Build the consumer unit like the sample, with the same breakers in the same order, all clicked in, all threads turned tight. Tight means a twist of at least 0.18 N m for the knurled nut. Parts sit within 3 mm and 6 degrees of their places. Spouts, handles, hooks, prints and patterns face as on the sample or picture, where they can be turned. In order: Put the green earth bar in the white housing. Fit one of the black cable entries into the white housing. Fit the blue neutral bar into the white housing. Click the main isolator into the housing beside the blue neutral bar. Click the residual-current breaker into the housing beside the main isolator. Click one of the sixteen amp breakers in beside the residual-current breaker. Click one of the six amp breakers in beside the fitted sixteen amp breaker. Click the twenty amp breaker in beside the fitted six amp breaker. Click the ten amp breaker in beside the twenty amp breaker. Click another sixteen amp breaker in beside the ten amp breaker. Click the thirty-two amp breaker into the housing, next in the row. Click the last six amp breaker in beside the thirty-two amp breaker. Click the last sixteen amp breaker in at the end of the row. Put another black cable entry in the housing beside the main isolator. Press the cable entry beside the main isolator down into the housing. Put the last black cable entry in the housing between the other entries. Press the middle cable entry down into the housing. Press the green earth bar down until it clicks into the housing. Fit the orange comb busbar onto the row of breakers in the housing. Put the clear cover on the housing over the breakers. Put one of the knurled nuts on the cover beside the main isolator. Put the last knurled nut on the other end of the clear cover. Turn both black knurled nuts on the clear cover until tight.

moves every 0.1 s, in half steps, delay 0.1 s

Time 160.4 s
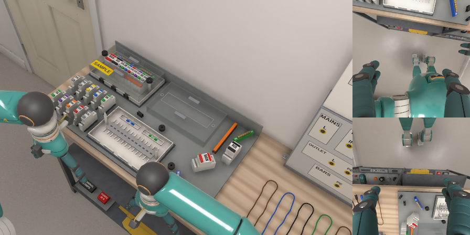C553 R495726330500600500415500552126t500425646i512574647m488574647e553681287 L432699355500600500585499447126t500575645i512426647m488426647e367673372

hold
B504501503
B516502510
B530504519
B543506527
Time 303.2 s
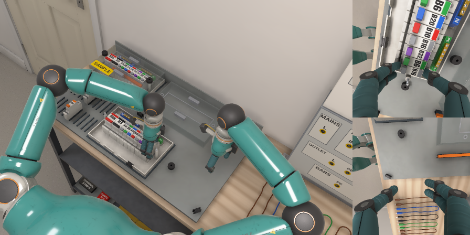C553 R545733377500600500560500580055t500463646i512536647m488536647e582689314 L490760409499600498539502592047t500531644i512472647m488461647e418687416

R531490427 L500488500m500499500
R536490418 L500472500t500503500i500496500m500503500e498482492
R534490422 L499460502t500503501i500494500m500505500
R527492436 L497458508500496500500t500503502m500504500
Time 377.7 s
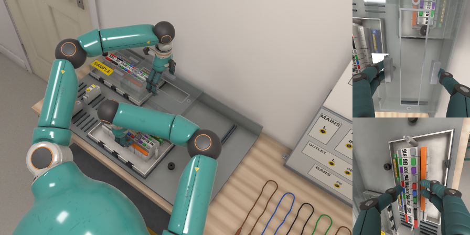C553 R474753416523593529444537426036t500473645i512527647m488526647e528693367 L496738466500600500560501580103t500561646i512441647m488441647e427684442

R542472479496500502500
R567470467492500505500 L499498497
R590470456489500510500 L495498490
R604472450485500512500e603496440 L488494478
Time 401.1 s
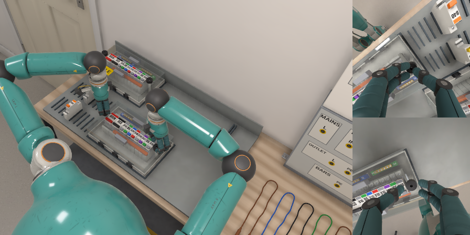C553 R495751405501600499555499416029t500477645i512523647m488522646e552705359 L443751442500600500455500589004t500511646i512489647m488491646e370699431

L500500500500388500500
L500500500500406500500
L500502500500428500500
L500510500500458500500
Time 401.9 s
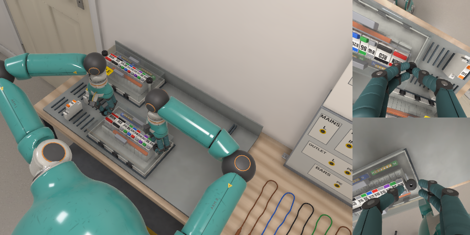C553 R495750405501600499555499417029t500477645i512523647m488522646e552705359 L443752442501600501406500535003t500510644i512489647m488491646e370700431

L500514500500608500500
L500514500498616499500
L500514500498616499500t500501502
L500514500497618501500
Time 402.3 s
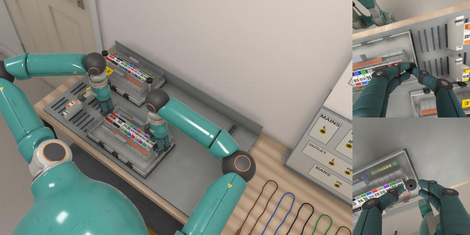C553 R495751405501600499555499416029t500477645i512523647m488522646e552705359 L443752442501600501450500586003t500510644i512489647m488491646e370700431

L500514500499618502500
L501516498499618502500t500502502i500502499m500498501
L501516498497618501500
L500516500497618501500t500503502
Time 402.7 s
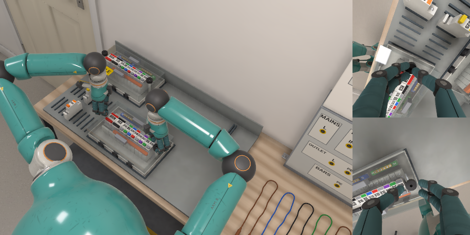C553 R495750405501600499555499416029t500477645i512523647m488522646e552705359 L443752442500600501544499590003t500510645i512489647m488490646e370700431

L498516499497618501500i500503499
L498516499499618502500t500504502
L498516499499618502500
L498516499499618502500t500505502i500504498
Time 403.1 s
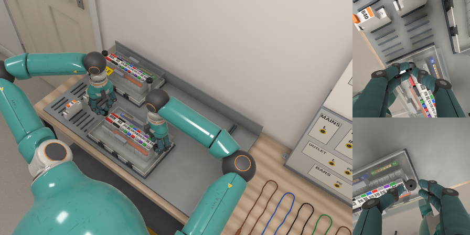C553 R495750405501600499555499416029t500477645i512523647m488522646e552705359 L443752442500600500597499524003t500509645i512488647m488490646e370700431

L498516499499618502500
L500516500499618502500i500505498
L500516500499616502500m500498502
L500516500499618502500t500505503
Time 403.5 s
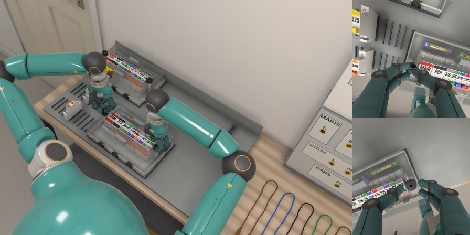C553 R495750405501600499555499416029t500477645i512523647m488522646e552705359 L443752442500600500581500441003t500510645i512489647m488490646e370700431

L500516500499618502500
L500516500500618500500t500505503m500497502
L500516500500618500500i500505498e500496496
L500516500502618501500t500506502i500502499e501496498
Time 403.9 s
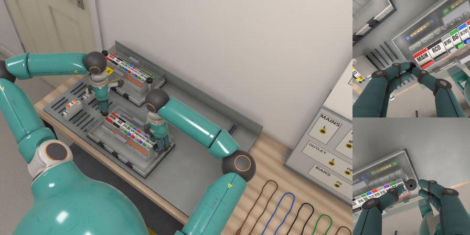C553 R495750405501600499555499416029t500477645i512523647m488522646e552705359 L443752442500600500507500400002t500510646i512492646m488491647e370700432

L500516500502618501500i500498501e501500498
L499516502500618500500m500496501e498502499
L500516500500614500500e498502499
L500516500500598500500e499500497
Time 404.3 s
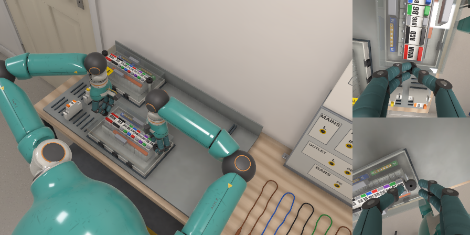C553 R495751405501600499555499417029t500477645i512523647m488522646e552705359 L444752442500600501428501430002t500511645i512491646m488491647e370700432

L499516502500576500500e500500500
L499516502500544500500t500506503m500495502e500500500
Li500499500
hold
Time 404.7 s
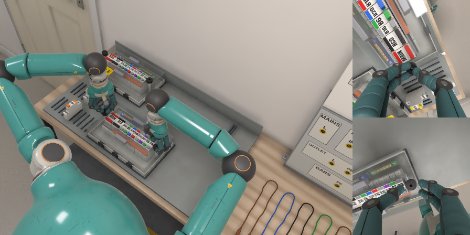C553 R495750405501600499555499416029t500477645i512523647m488522646e552705359 L443752442500600501405500468003t500511645i512491646m488490647e370699431

hold
Rt500504500i500494499m500495500 L499506502
L499498502497498501500
Rt500504500i500494500m500495500 L499496502499474502500m500496501
Rt500504500i500495500m500495500 L500496500500444500500t500500499m500501499
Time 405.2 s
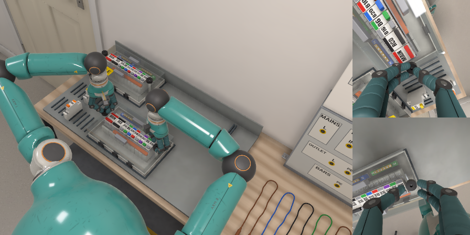C553 R496751405501600499555499416021t500480645i512518646m488519646e552705359 L443752443500600500406500465010t500515648i512490646m488487648e371700432

Rt500504500i500496500m500495500 L500498500500416500500t500496498m500503498
Rt500504500i500495500m500495500 L500500500500396500500
Rt500504500i500495500m500495500 L500500500500386500500t500497499
Rt500504500 L500500500500384500500m500501500
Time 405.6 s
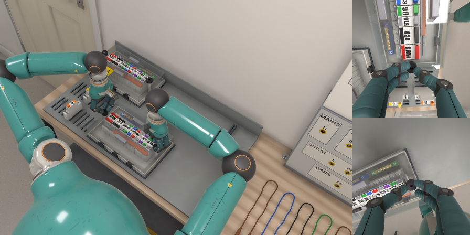C553 R495750405501600499555499416011t500485645i512513647m488513647e552705359 L443751442500600500449500414006t500512646i512490646m488489646e371700432

Rt500502500i500499500m500499500 L499500502499386502500
R500502500t500506498i500495498m500495498 L499500502499386502500
R500512500t500502499i500498499m500498499 L500500500500386500500
R500522500500504500500t500506497i500494498m500494498 L498502499500384500500
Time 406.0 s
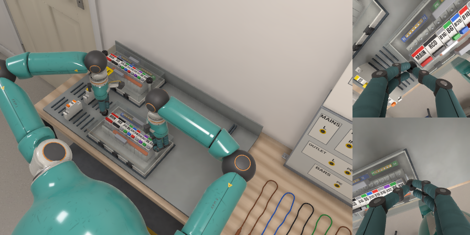C553 R495751405501600499555499416002t500490644i512508646m488509646e552706359 L443751443499600499533499406005t500511646i512490646m488490647e370700432

R500516500500528500500t500499501i500502501m500501501 L498502499499384502500
R500512500500556500500t500502500i500499500m500499500 L500500500499386502500
R499512502500584500500e501494498 L502500501500386500500
R498512499497604501500e501490498 L500502500500384500500
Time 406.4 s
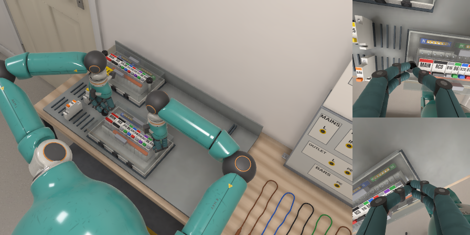C553 R496752405501600500529500404000t500492643i512507645m488508645e552705359 L443751442500600499594500465004t500511646i512490646m488490647e370699431

R497512501497612501500e497490498 L500502500499386502500
R497512501500614500500t500501500i500499500m500498500e500486496 L499500502499386502500
R497512501500614500500t500501500i500499500 L500500500499386502500
R497512501500612500500t500502500i500498500m500497500 L500500500500386500500
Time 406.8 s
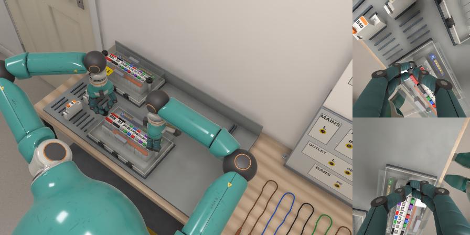C553 R495752405500600500448500415000t500493643i512505645m488507645e552701358 L443751442500600499587500549004t500511646i512490646m488490647e370700431

R497512501497612501500t500503499 L502502501500384500500
R498512499497614501500t500504499i500498500m500497500e498484496 L502500501499384502500
R500512500499614502500t500502500i500501500m500499500e499480494 L500500500499386502500
R500512500500614500500t500500501i500502501m500501501e499482494 L500500500500386500500
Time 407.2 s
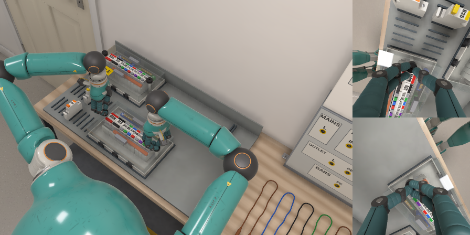C553 R495752405500600499402500483000t500494643i512503644m488505644e552697357 L443751442500600499519501598004t500511646i512490646m488490647e370700431

R500512500498614499500t500499501i500503501m500502501e498486496 L502500501500384500500
R497512501497612501500t500498501i500503501e495484497 L501502503499386502500
R497512501499612502500t500497501m500503501 L501500503499386502500
R497512501500614500500t500497502i500504502 L502500501500388500500
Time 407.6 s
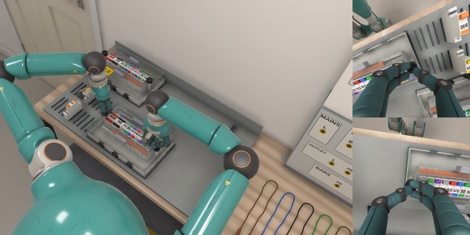C553 R495752405500600500422500563000t500494643i512505644m488505644e551693356 L443751442500600500437500578004t500511646i512490646m488490647e370700432

R498512499500614500500e496482495 L500500500500404500500
R497512501499612502500t500499501i500502501m500502501e494478494 L499502502500426500500
R497512501499612502500m500501501e492478495 L499512502500460500500
R499512502500614500500i500502501e491480496 L499520502498492499500
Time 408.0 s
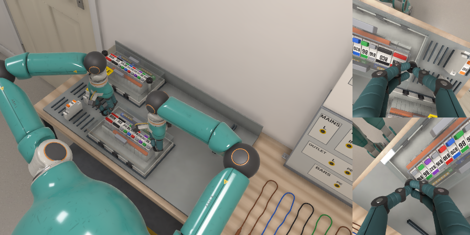C553 R495752405500600500495500600000t500494643i512505645m488506645e549687355 L444751442500600501403500524004t500511646i512490646m488490647e370700431

R499512502500614500500m500502501e489478495 L500516500498526499500
R499512502500614500500t500498501i500503501e489478495 L500516500500558500500
R499512502500614500500e486478496 L500516500500588500500
R499512502500612500500i500502501m500501501e485474493 L500516500497608501500i500500501
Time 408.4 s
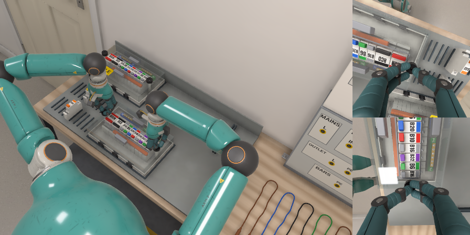C553 R495752405501600500573499569000t500494643i512505644m488507645e546682353 L443752442501600501413500549004t500511645i512490646m488490646e370699431

R500512500499612502500t500500501i500500501m500499501e484476495 L500516500497616501500m500501500
R500512500499610502500t500502500i500499500m500497500e483474494 L500516500498618499500t500501501
R499512502500594500500 L500516500500618500500
R499514502500574500500t500501500i500499500m500498500 L500516500500618500500i500499501m500500501
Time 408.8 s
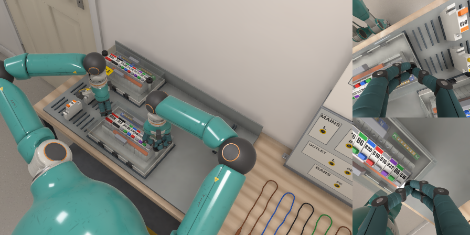C553 R496752405501600500600499494000t500495643i512505645m488507645e543676351 L443752442501600500480500598003t500511645i512491646m488490646e370699431

R501514503500542500500t500499501i500501501m500500501 L502516501497618501500
Rt500498501i500502501 L502516501497618501500
Rt500497501m500501501 L502516501498618499500t500501502i500498501
Ri500503501 L502516501498618499500
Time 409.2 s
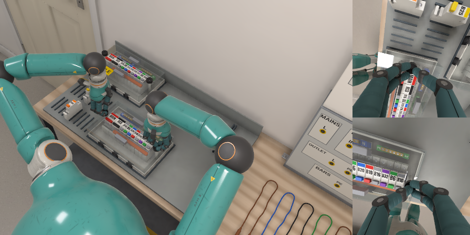C553 R496752405501600500595499469000t500495643i512505645m488507645e542675351 L443752442501600500562500578003t500511645i512491646m488490647e370699431

Rt500496502m500502501 L502516501499618502500
L500516500499618502500
L500516500497618501500t500502501
Rt500497502 L500516500497618501500
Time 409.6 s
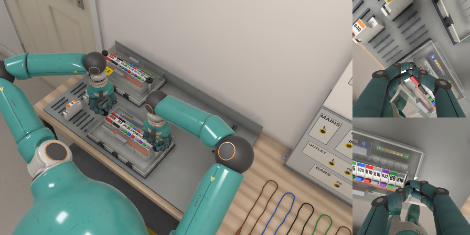C553 R496752405501600500595499469000t500495643i512505645m488507644e542675351 L443752443500600500600500503003t500510646i512490647m488490647e370700431

Ri500502501m500501501 L500516500500618500500
L500516500500618500500t500503501
L500516500499618502500m500501500
Rt500496502i500503502 L500516500499618502500
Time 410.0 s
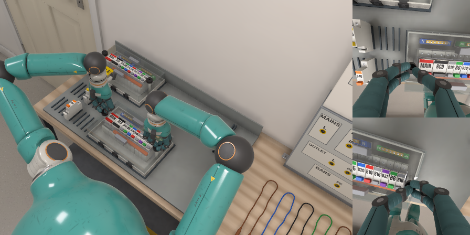C553 R495752405501600500595499469000t500495643i512506645m488507645e542675351 L443752443500600500566500425003t500510646i512490647m488490647e370700432

L500516500499618502500
L500516500500618500500t500503501
Rm500502502 L500516500498618499500
Rt500495502 L500516500499618502500
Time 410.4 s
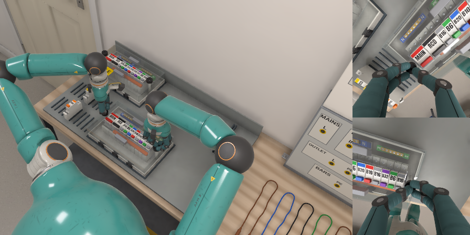C553 R496752405501600500595499469000t500495643i512505645m488507645e542675351 L443752442500600501485501401003t500510645i512490647m488490647e370700432

L500516500499618502500t500503501
L500516500500614500500
L500516500498598499500
L500516500497578501500t500503502i500498501
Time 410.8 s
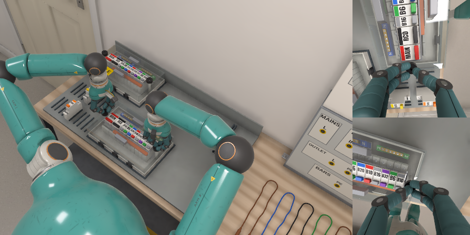C553 R496752405501600500595499469000t500494643i512505645m488507645e542675351 L444752442500600501416501445003t500511645i512491646m488490647e370700432

L500516500499544502500
L500516500499516502500i500497501
hold
hold
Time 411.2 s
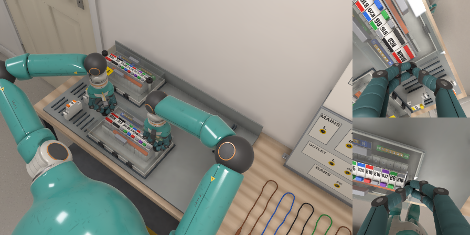C553 R496752405501600500595499469000t500494643i512505645m488507645e542675351 L444752442500600501405500469003t500511645i512490646m488490647e370700432

R501504503 L499506502
R501496503500496500500 L499498502498498499500m500499500
R501494503500474500500 L500496500500472500500t500504502
R497494501500446500500 L500496500500442500500t500502501i500501500
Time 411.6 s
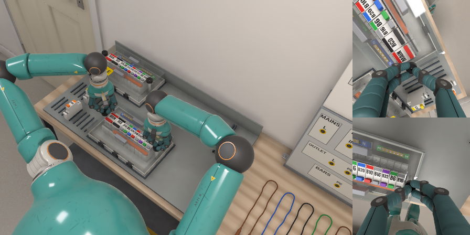C553 R496752405501600500596499473000t500491644i512508646m488508646e543675351 L443752443500600500406500466006t500513646i512488647m488490647e370700432

R497498501500418500500t500498501i500502500m500501500 L500498500500416500500t500498499
R499500502500398500500t500499501m500501500e516526508 L499500502499396502500i500502499
R502500501500390500500 L499500502499386502500
R500500500500390500500e515526507 L500500500499386502500m500501500
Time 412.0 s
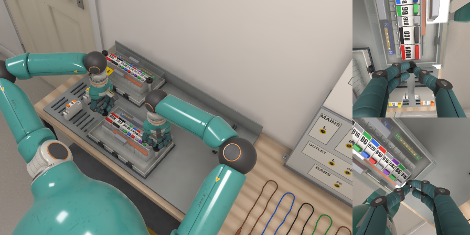C553 R495751405501600501593499538003t500489646i512509646m488509646e546681353 L443751443499600500449500414005t500512646i512490647m488489647e371701432

R498502499499390502500 L500500500500386500500
R497500501498390499500e511528509 L500500500500386500500
R499500502500388500500 L500502500499384502500
R498502499500388500500e510524507 L500502500499384502500
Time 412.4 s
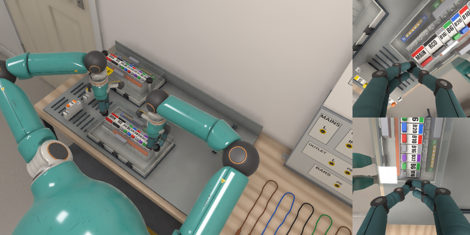C553 R495751406500600500534500594003t500489646i512510646m488510646e549687355 L443751443499600499533500406004t500512646i512490646m488490647e371701432

R500502500500390500500 L500500500500386500500
R498500499500390500500 L498500499500386500500
R498502499500390500500e506522506 L498502499499386502500
R498500499500388500500 L500500500499384502500
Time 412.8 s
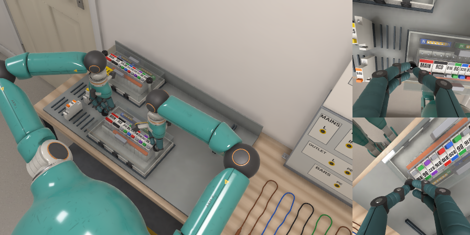C553 R495751405499600500452500588003t500489646i512510646m488510646e551692356 L443751442500600499593500464004t500512646i512490646m488490647e370700432

R498500499500388500500 L500500500500384500500
R500502500500390500500e504520505 L500500500500386500500
R501500498500390500500 L501500498499386502500
R501500498500390500500 L501500498499386502500
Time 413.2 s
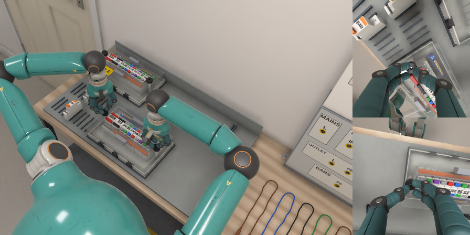C553 R495751405499600500403499522003t500489646i512510646m488510646e552697357 L443751442501600499587500549004t500512646i512490646m488490647e370700431

R500500500500390500500e501518506 L500502500499386502500
R500500500500390500500 L500502500500384500500
R500500500501388498500 L501500498500384500500
R500502500501388498500e500514504 L501500498499386502500
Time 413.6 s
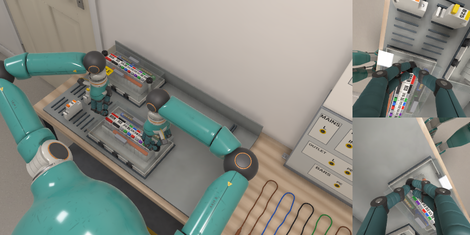C553 R495751405499600499418499442003t500489646i512510646m488510646e552702358 L443751442501600500518500598004t500512646i512490646m488490647e370699431

R501502498500390500500 L500500500497386501500
R502500501500390500500 L500500500500386500500
R502500501500390500500e500512504 L500500500499386502500
R500500500500392500500 L502502501499388502500
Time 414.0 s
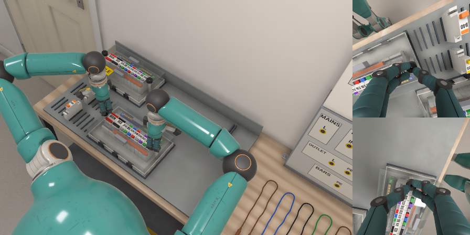C553 R495751405500600499489499401003t500489646i512510646m488510646e552705359 L443751442501600501437500578004t500512646i512490646m488490647e370700431

R502500501500408500500 L502500501500404500500
R500502500500430500500 L500502500500426500500
R500510500500460500500 L500510500500458500500
R500520500500490500500 L500518500500492500500
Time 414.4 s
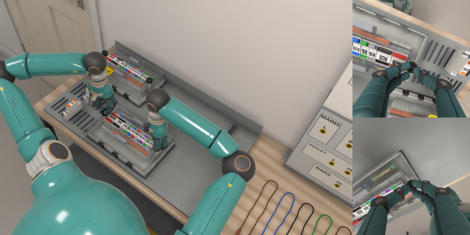C553 R495751405500600499549499413003t500489646i512510646m488510646e552707360 L444752442500600501403500524004t500512646i512490646m488490647e370700431

R500516500500528500500 L500516500500528500500
R499514502500560500500m500501501e501494498 L500516500498560499500
R499514502498586499500i500501501e498488499 L502516501498588499500m500499500
R497514501500606500500e502490497 L502516501498606499500
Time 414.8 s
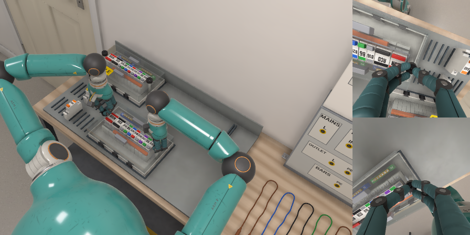C553 R496752405501600499523499403003t500489646i512509646m488509646e552706359 L443752442501600501413500550003t500511645i512490646m488491646e370700431

R497514501500616500500i500501502m500502502e504492498 L502516501498616499500i500499501
R498514503499618502500i500502502e503494499 L502516501498618499500
R498514503499618502500t500501499e499490497 L502516501498618499500e500500500
R498514503499618502500m500503502e500486496 L503516499498618499500
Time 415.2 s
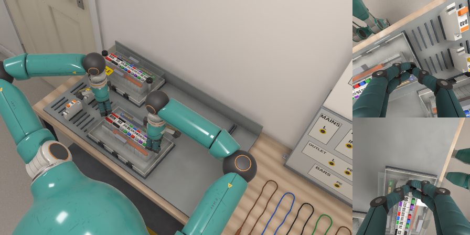C553 R495752404500600499442499419003t500488646i512509646m488509646e552703359 L443752442501600501480499598003t500511645i512490646m488490646e369699431

R497514505500616500500i500503502 L501516498498618499500
R498514506500616500500t500502499m500504502 L500516500498618499500
R498514506500618500500i500504502 L500516500498618499500
R501514506500618500500m500505503e498484496 L503516499497618501500t500501501
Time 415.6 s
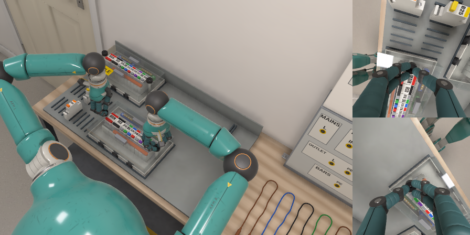C553 R495752404499600499400499492003t500488646i512508646m488508646e552700358 L443752442501600500562499578003t500511645i512491646m488490646e369699430

R501514506500618500500t500503499i500505503m500506503e499482494 L503516499499618502500m500499501
R501514506500618500500e498484496 L501516498498618499500t500501502
R501514506500618500500i500506503m500507503e495482497 L500516500498618499500i500498502
R502514504499618502500t500504499e495482497 L500516500499618502500
